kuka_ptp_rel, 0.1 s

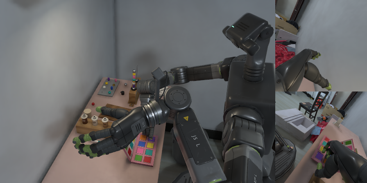R joints 71 12 -68 95 87 -78 -28, 381 93 29, -14 -4 -99, -25 97 -1, 23, tips 16 21 106, 17 73 107, 6 44 74, -10 40 66, -22 39 60. L joints 14 95 32 133 40 -97 150, 445 469 416, 96 8 -25, 8 -100 1, 96, tips 15 12 123, 21 -106 124, 4 -106 125, -13 -107 122, -28 -104 102. Torso joints 182. Base. Camera 204 805 824, 27 -75 -60, -93 -36 3

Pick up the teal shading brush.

R: PTP_REL {A1 0.83, A2 3.83, A3 0.30, A4 2.97, A5 0.51, A6 0.39, A7 0.66}
R: GRIP(22.9)
L: PTP_REL {A1 0.01, A2 -0.08, A3 -0.01, A4 -0.01, A5 -0.04, A6 0.00, A7 -0.06}
